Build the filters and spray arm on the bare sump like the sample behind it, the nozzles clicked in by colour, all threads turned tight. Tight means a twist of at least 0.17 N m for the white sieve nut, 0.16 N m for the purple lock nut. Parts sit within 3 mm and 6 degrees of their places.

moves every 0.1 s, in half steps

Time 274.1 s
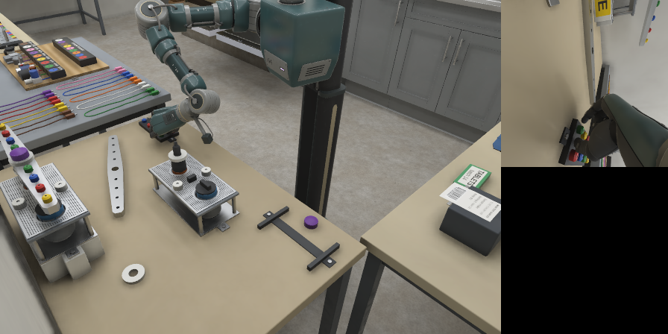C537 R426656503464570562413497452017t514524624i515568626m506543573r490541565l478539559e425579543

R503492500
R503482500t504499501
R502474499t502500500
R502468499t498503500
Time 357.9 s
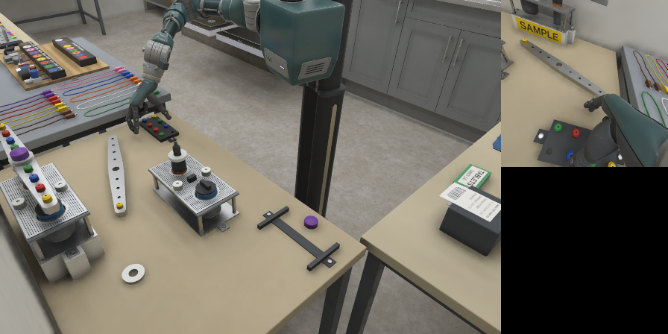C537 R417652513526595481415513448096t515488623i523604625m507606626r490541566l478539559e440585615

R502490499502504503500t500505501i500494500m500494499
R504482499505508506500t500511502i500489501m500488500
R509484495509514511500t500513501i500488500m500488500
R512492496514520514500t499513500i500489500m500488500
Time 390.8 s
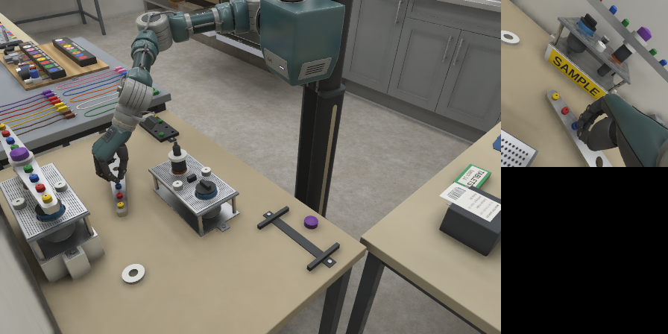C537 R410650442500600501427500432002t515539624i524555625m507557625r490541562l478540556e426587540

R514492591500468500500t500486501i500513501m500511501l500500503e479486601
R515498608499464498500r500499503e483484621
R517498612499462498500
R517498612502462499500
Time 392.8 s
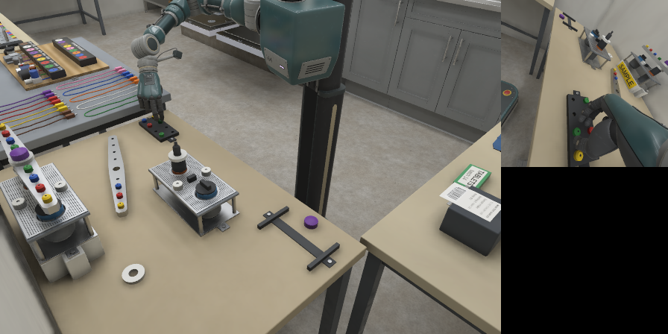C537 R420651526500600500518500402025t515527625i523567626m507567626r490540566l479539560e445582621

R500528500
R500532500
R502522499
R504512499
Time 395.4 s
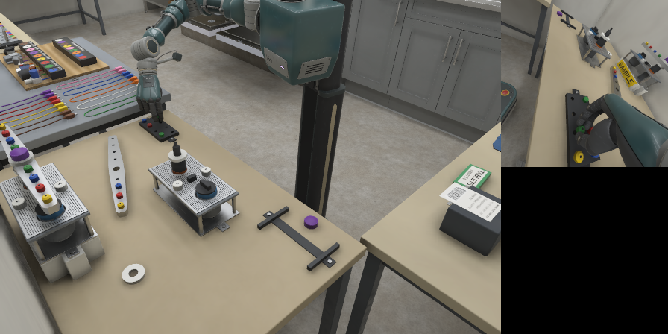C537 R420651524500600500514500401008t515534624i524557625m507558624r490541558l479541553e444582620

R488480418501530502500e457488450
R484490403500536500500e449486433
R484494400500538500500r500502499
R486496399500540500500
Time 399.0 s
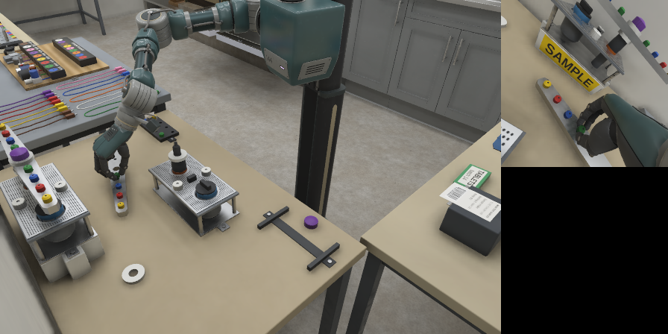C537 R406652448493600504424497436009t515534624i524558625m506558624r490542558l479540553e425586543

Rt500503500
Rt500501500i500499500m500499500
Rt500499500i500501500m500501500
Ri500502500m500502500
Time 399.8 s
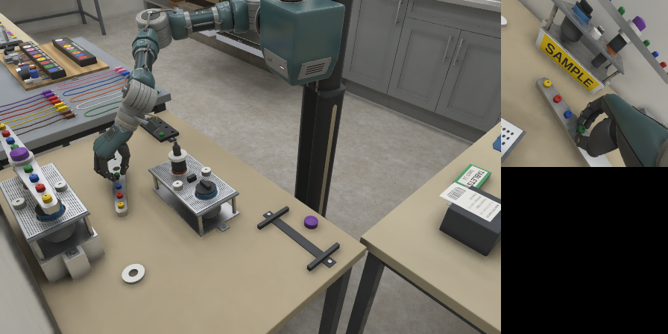C537 R407653448493600504423497436016t515530624i524561625m506561624r490542558l479540553e425586544

Ri500502501r500499505
Rm500502501
Ri500502500r500499504l500500502
R502494499r500499503
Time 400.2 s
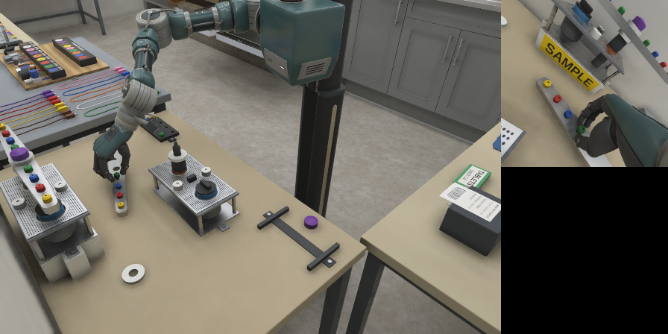C537 R407653448493600504423497436018t515530624i524563626m506563625r490541563l478540555e425586544

R502492499499500498500r500500502
R498490501497500492500r500500501l500500502
R497494502494500487500r500500501
R498496501494500489500
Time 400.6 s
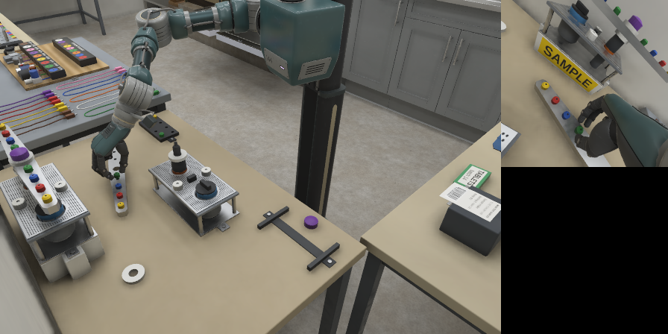C537 R406651448498600502423499436019t515530624i524564625m506564625r490540566l478540558e425586545

Rl500500501
Rl501499502
hold
Rt500503500i500498500m500497500
R503498500t500505500i500496500m500495500
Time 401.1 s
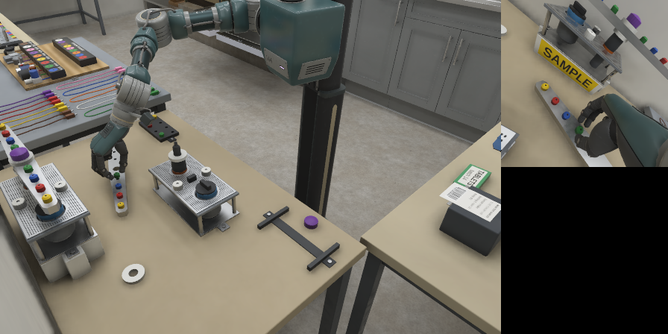C537 R406651448500600500423500436018t515530624i524564625m506563625r490540566l479539560e424586546

Rt500505500m500495500
Rt500505500i500496500m500495500
Rt500505500i500496500m500495500
Ri500496500m500495500
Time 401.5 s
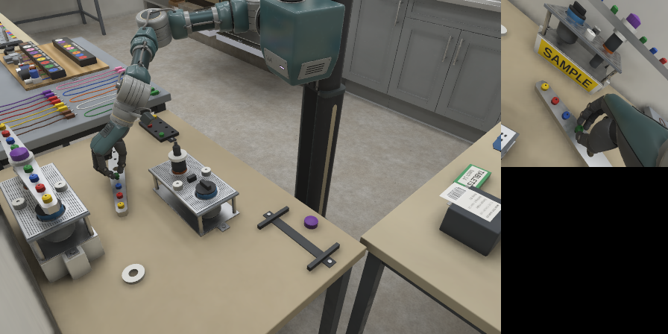C537 R406651448500600500423500436008t515536625i524559625m506558626r490540566l479539560e424586546

Rt500499499m500499499
Rt500505498i499499499m500498498r500500499l500500499
R504500499t501507497i499499499m500497498r500500497l500500497
Rt501506498m500498499
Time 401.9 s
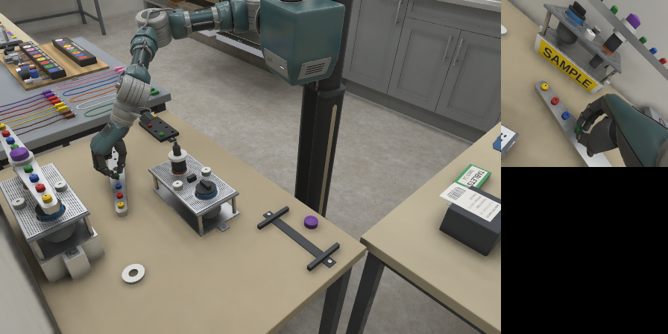C537 R406651448500600500423500436005t515537624i524558625m506556625r490540565l479539559e424586546

Rt500504500r500500497
Rt500502500r500500497l500501498
Rr500501498
Rl500501498
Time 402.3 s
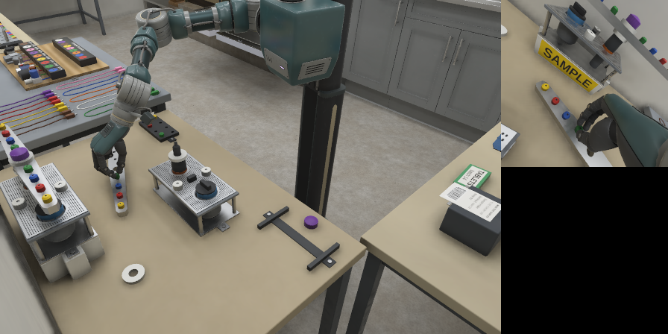C537 R406651448500600500423500436004t515538624i523558625m506556625r490540562l479540556e424586546

R503498500
Rt500503499r499501499
hold
hold
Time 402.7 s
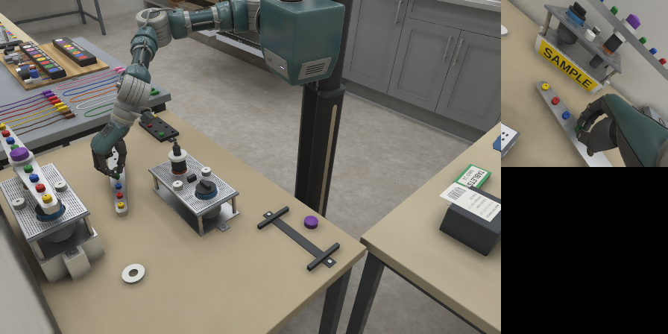C537 R406651448500600500423500436004t515538624i523558625m506556625r490541561l478541555e424586546

Rr500500499
hold
hold
R501502502t499503499m500497499l501500499
R501504504i500498499
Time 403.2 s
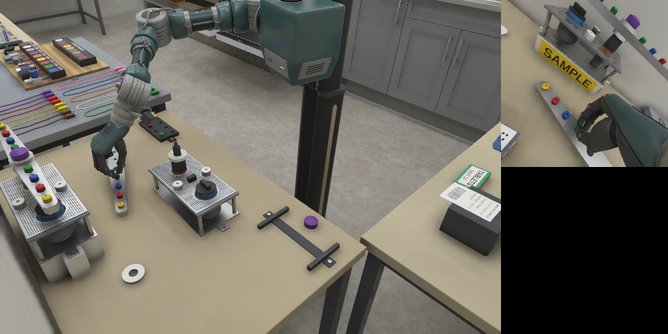C537 R406651448500600500423500436003t515539624i523558625m506556625r490541560l478541554e424586546

hold
R503502500502500499500i500498500r500501499
hold
hold
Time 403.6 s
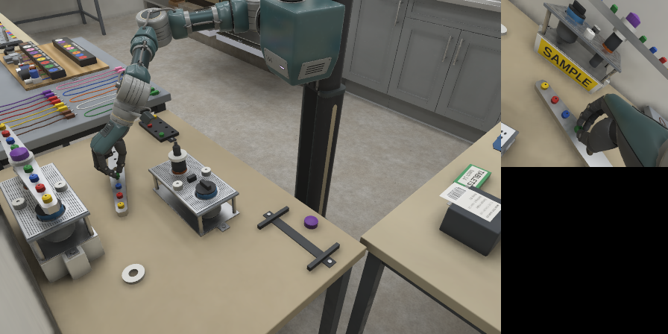C537 R406651448500600501423501436003t515539624i524557625m506556625r490542559l479541554e424586547

R503508500
R503514500
hold
hold
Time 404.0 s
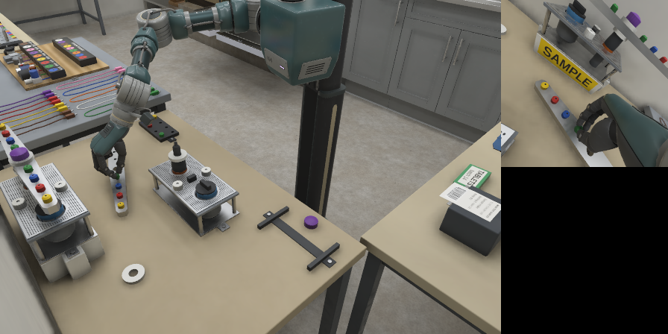C537 R406651448500600500423500436002t514539624i524557625m506556625r490542559l479541554e424586546

hold
R506516501
R508522501
hold
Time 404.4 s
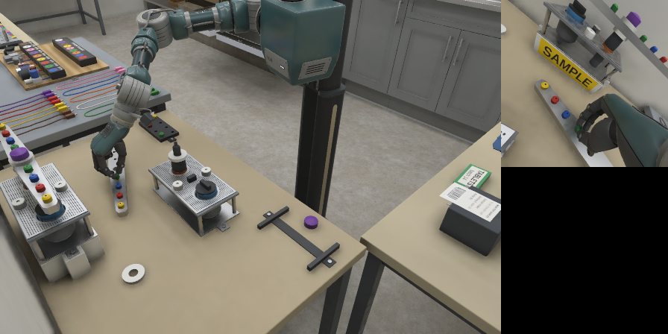C537 R406652448500600500423500436002t514539624i524557625m506556625r490542559l479541554e424587546

hold
Rt502503499m500498499
R507520502
hold
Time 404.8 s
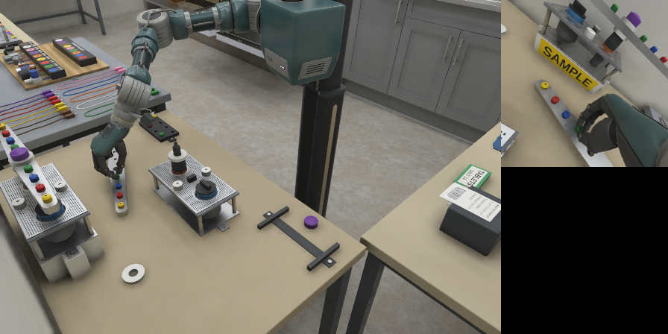C537 R406652448500600500423500436003t514539623i524557625m506556625r490542559l479541554e424587546

R510526503
R510530503
hold
hold
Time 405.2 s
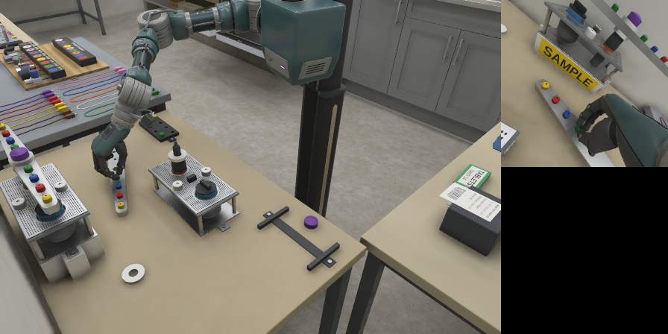C537 R406652448499600499423499436003t514539623i524558625m506556625r490542559l479541554e425587546

R509530505e501508502
R511534507e501510502
Re501512502
hold
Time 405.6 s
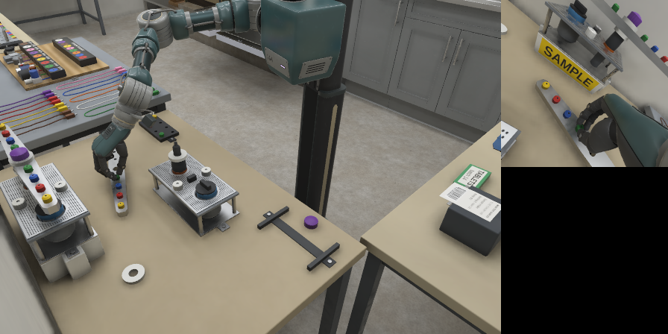C537 R406652448499600499423499436003t515540623i524559626m506557625r490542559l479541554e425587546

hold
hold
R508518504
R507506502
R507504499
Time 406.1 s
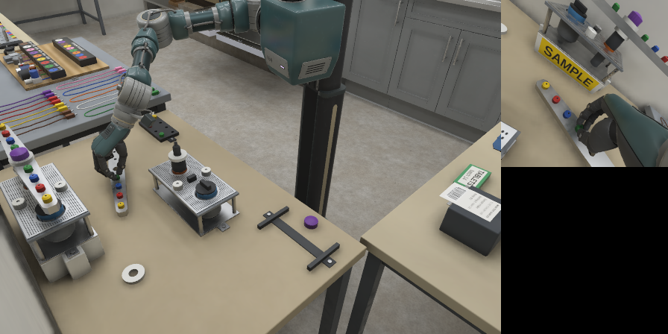C537 R406652448500600500423500436003t515540623i524559626m506557625r490542559l479541554e425587546

hold
hold
hold
R507504502i499499499m500498499
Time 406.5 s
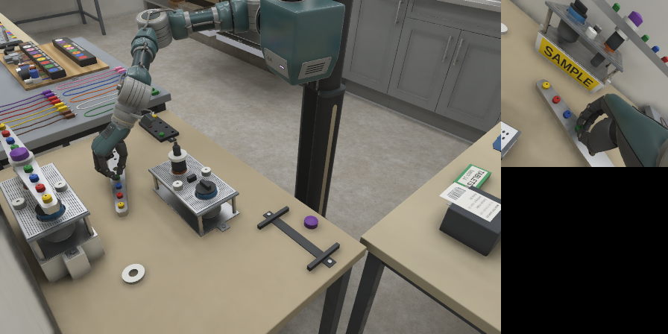C537 R406652448500600500423500436003t515540623i524559626m506557625r490542559l479541554e425587546

R506502501t500501500i500499500m500499500
Rt500499500i500501500m500501500
R504502502t500498500i500501500
R504500502t500498500i500502500m500503500
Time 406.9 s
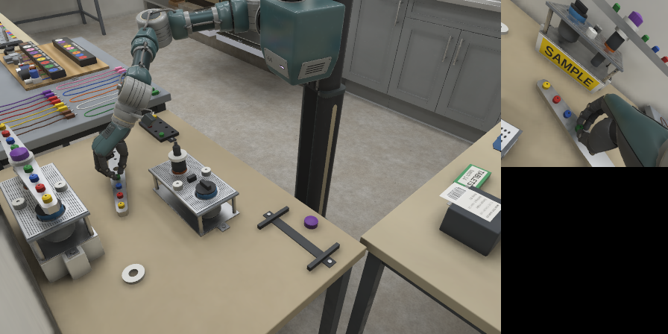C537 R407652448500600501423501436005t515539623i524560625m506558625r490542559l479541554e424586546

R503500500t500497500i500503500m500503500
R502496499t500496500i500504500m500505500
R502492499i500504500
Rm500503500
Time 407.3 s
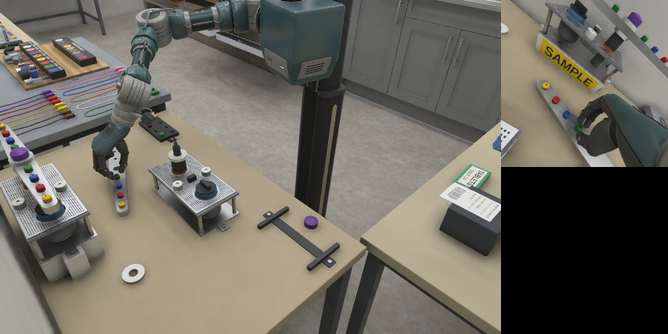C537 R407651448500600501423501436014t515535623i524565626m506563625r490542559l479541554e424586546

Rt500497501i499500500r500500502l500500502
Rt500497501l500499504
Rt500496501
Rt500495501i500502500m500503500r500500502l500498503
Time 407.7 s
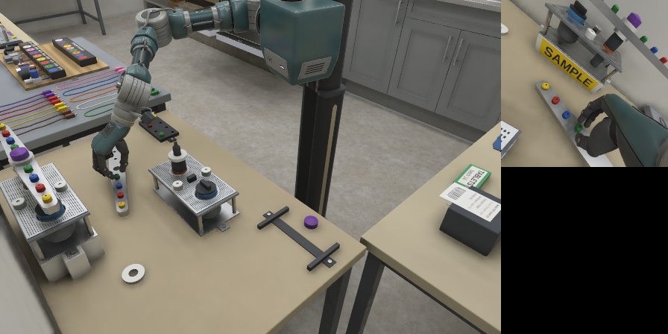C537 R407651448500600501423501436017t515531624i524564626m506563625r490542561l479540557e424586546

Rl500500502
Rr500500502
Rr500500502l501500501
R503500498502500499500
R499500493512500496500
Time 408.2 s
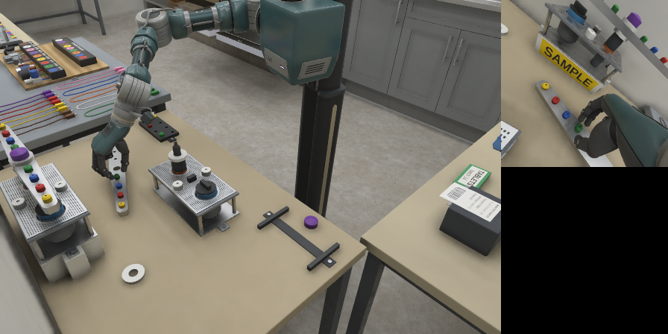C537 R407651448501600501423501436023t515528625i524566626m506566625r490542564l479539559e424586546

R497502487525500490500r500499501
R495502484532500485500
R498504484530500486500r500499501
R499504493518500491500r500499501e515494458
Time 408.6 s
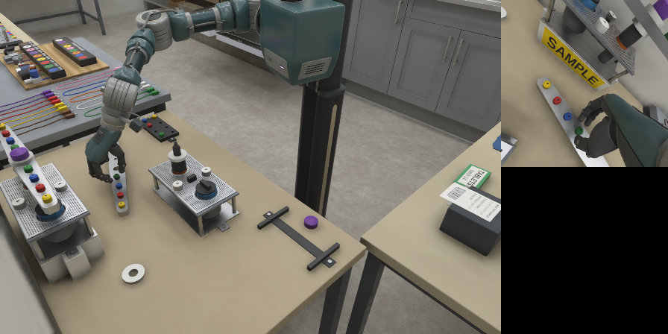C537 R406652446509598518424518437023t515528625i524566626m506566625r490541565l479539559e428584534

R503508500
R501508504
R504508502
hold
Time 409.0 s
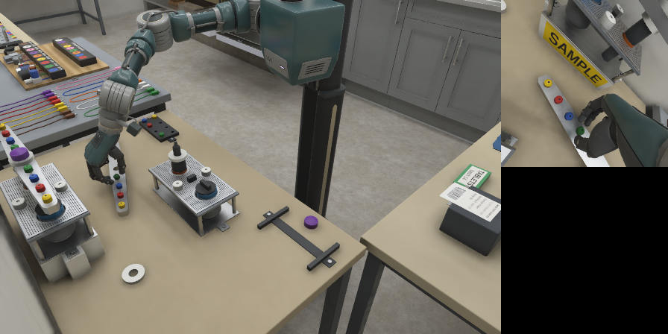C537 R406653446511597523425523438023t515528625i524566625m506566625r490540566l479539559e428584532

hold
Rt500506500i500496500m500495500
hold
Rt500506500i500496500
Rt500501499i500496500m500495500
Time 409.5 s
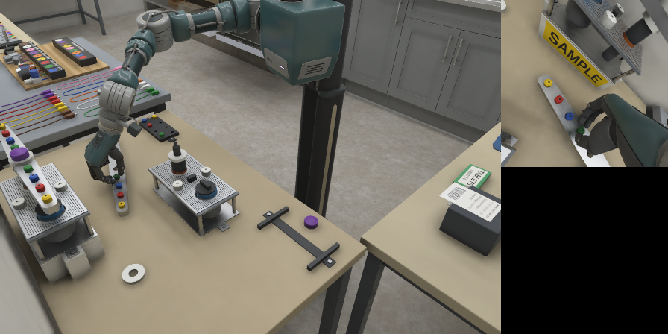C537 R406653446511597523425523438015t515532625i523561625m506562625r490540566l479539559e428584532

Ri500496500
Rt501505499i500501500m500499500
Rt501510498i500500499m500499499r500500498l500501498
Rt501513497i500499499m500498498r500500497l500500497
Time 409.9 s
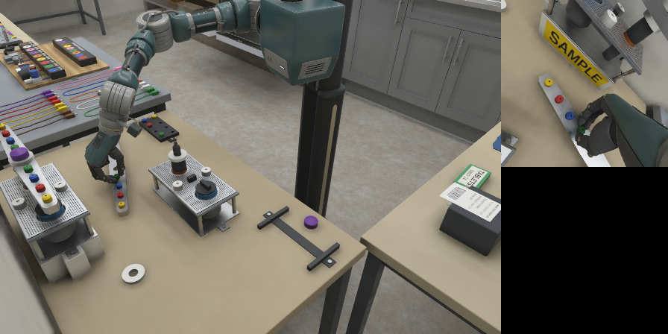C537 R406653446511597523425523438011t515534624i523559625m506560625r490540565l479539559e428584533

Rt501510497
Rm500495498r500500497l501500498
Rr500500497l501501498
Rl501501498
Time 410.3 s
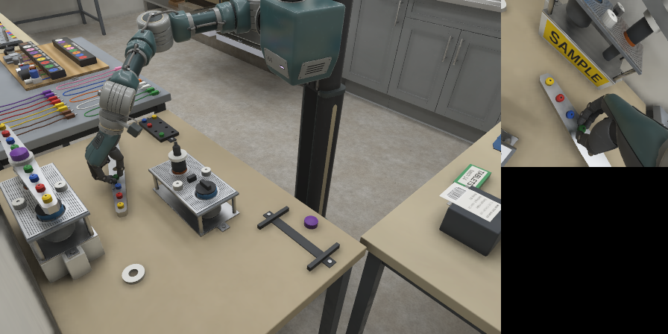C537 R406653446511597523425523438009t515536624i524559624m506560625r490540561l479540555e428584532

Ri499498499r500500497l500500498
R503498500t500507498m500496498l500500498
R503496500t500506499i499499500m500497499r500501497l500500498
R502494503495500504500t500505499i500499500m500498499l500501498
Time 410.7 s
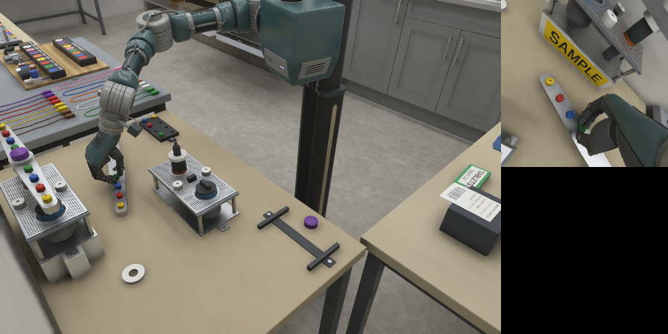C537 R406653447511597523425523438009t515536624i523559625m506560625r491541558l479540553e428584533

R504494505486500508500m500497499
R506496508477500513500r499502499
R507500509476500514500t500504499r499501500l500501500
R506500508476500514500
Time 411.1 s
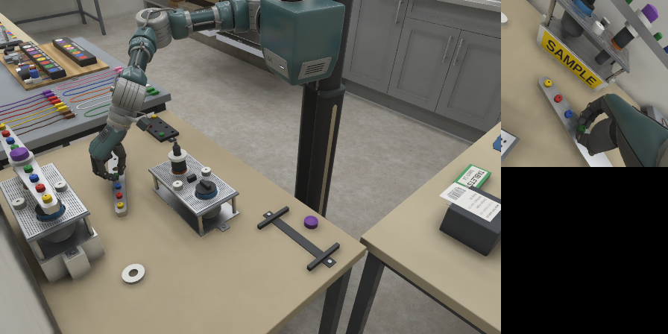C537 R406652448502600508423507436009t515536624i524559625m506561625r490542557l478541552e426584541

R508500507476500514500r500500501l500500501
R508502507480500511500i500499500
R505504503
hold
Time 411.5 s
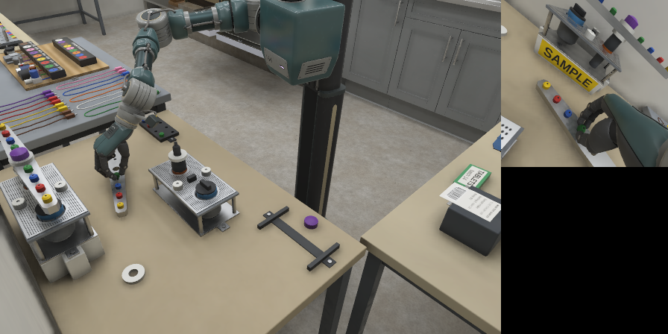C537 R407653448496600497423495436009t515536624i524559625m506561625r490542558l478541553e424587547

R503504498
hold
hold
hold
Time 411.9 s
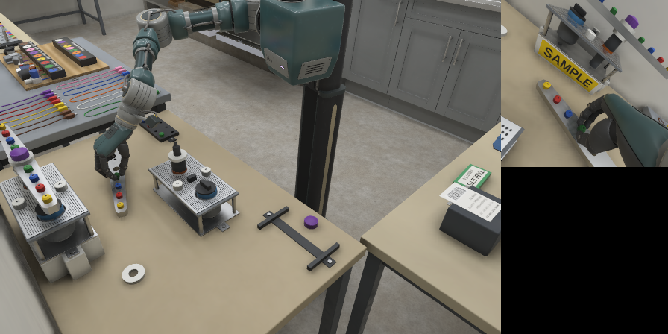C537 R407653448496600497423495436009t515536624i524559625m506561625r490542558l478541553e424587547

R503502498506500501500
R502502496510500500500
hold
R503502498504500499500
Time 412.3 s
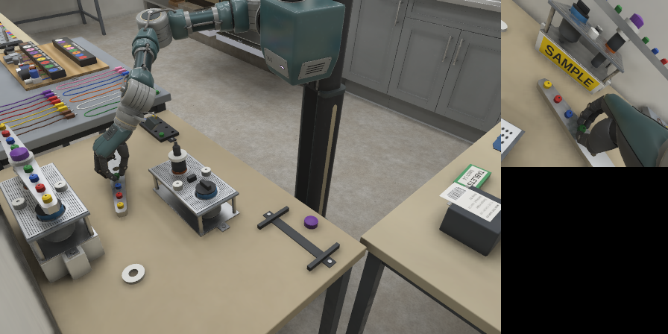C537 R407653448496600501423498436009t515536624i524559625m506561625r490542558l478541553e425586545

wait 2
Rt500503499m500498499
Rt500501500m500499500
Rt500499500i500501500m500501500
Rt500499500i500502500
R503500500t500498500i500503500m500502500
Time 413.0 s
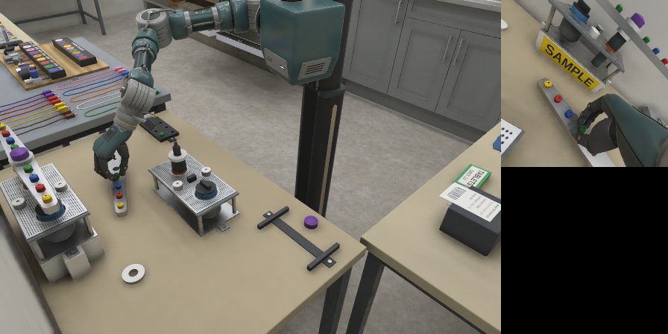C537 R407653448496600501423498436011t515534624i524560625m506562625r490542558l478541553e425586545

Rt500497500i500503500m500503500
Ri500501500
Rt500497500i500501500m500501500r500500502l500500502
Rr500500503l500499504
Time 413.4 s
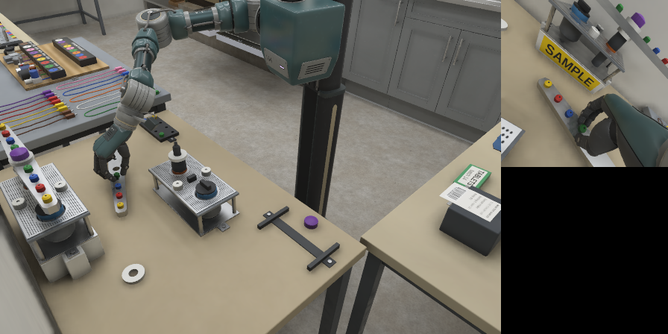C537 R407653448497600501423498436017t515532624i524562625m506564625r490542558l478541553e425586545

Rr500500504
Ri500501500r500500503l500500503
R502494499l500500502
R502490499r500500502
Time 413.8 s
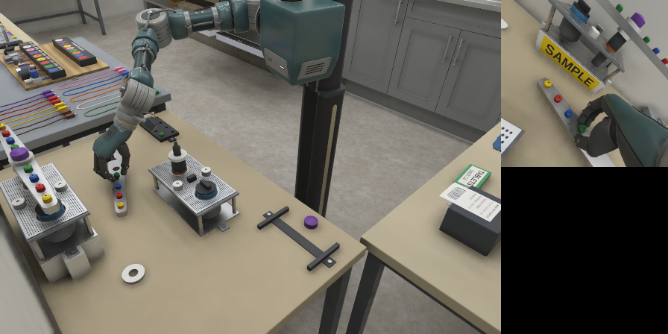C537 R407653448497600502423498436018t515530624i524563625m506564625r490542562l478540557e425586545

R499488498499500496500r500500502e500492503
R497490500499500493500l501500501e499494506
R496494501498500494500r500499501e498496501
Rr500499501
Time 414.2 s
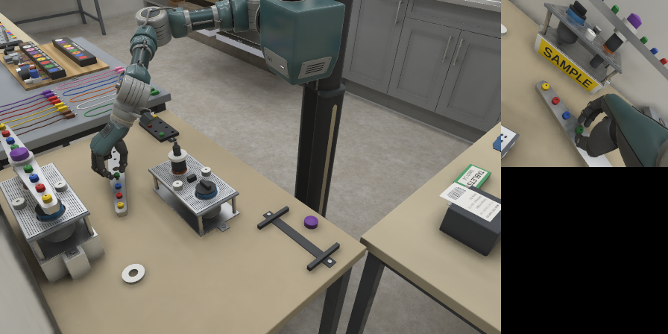C537 R406651448500600501423501436018t515530624i524564625m506564625r490542564l478540558e424584546

Rl500499501
Rr500499501
hold
hold
Rt500505500i500497500m500496500
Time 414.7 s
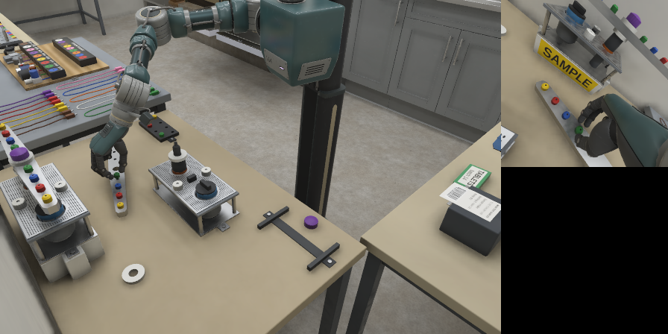C537 R406651448500600500423501436018t515530624i524563625m506564625r490540566l478539559e424584546

hold
Rt500505500m500496500
Rt500505500i500497500m500495500
Rt500499500i500497501
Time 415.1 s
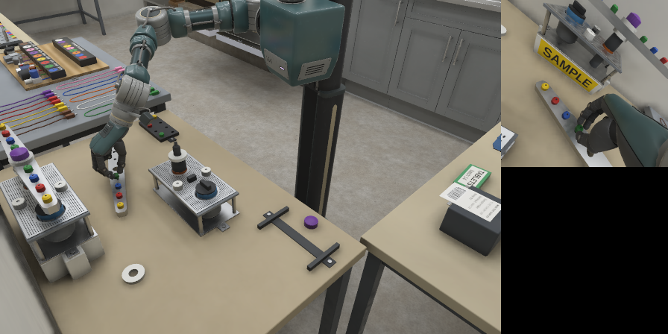C537 R406651448500600500423501436008t515536625i524560625m506558625r490540566l478539559e424584546

Ri500496500m500495500
Rt500502499i499500500m500499500
Rt500508498i499499499m500499499r500500499l501500499
Rr500500497l501500497
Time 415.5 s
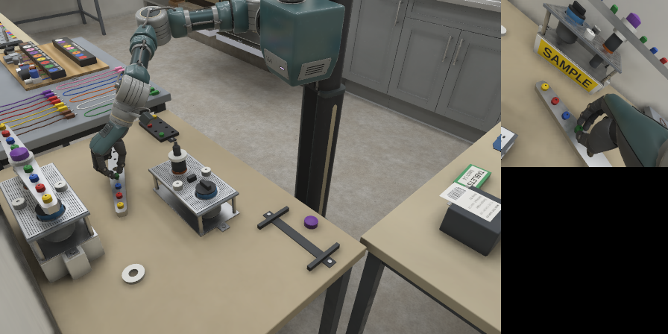C537 R406651448500600500423501436006t515537624i523559625m507557625r490540565l479539559e424584546

Ri500498499m500498499
Rt501504499r500500497
Rr500500497l500500498
Rl500501498
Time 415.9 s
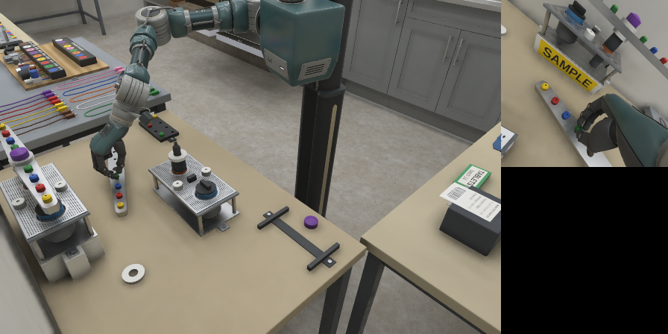C537 R406651448500600500423501436005t515538624i524559625m507557625r490540561l479539556e424584546

Rr500501498
hold
Rt500504499r500501499l500501499
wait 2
R505502503491500505500
R508502507480500511500
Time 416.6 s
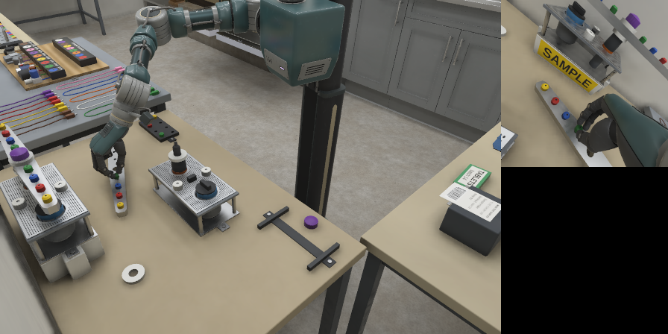C537 R406651448499600498423498436005t515538624i524559625m507557625r490541560l478541554e424585547

R509504511474500513500
R507506509476500512500
R507506505485500507500
R506504501
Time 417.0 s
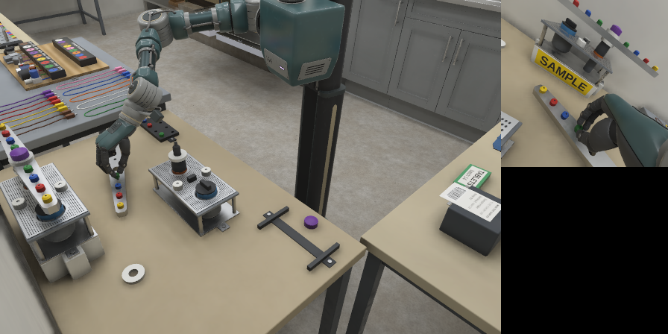C537 R406651449491598483424483437005t515538624i524559625m507557625r490541560l478541554e423589554

hold
hold
R504508499
R506510498
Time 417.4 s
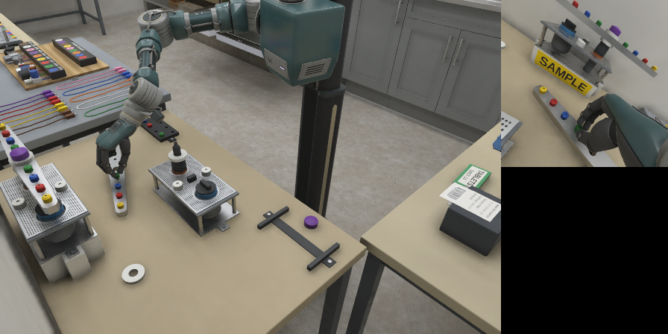C537 R406651449491598483424482437004t515538624i524559625m507557625r490541560l478541554e423589555

R506510498
hold
hold
R507516499
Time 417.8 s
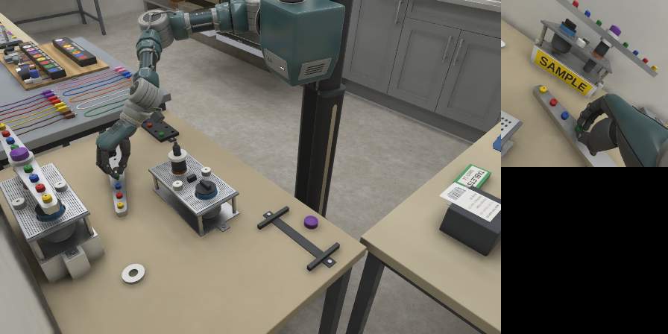C537 R406652449491598482424482437005t515538624i524559625m507557625r490541560l478541554e423590554

R507520499
R507520499
hold
R507518499
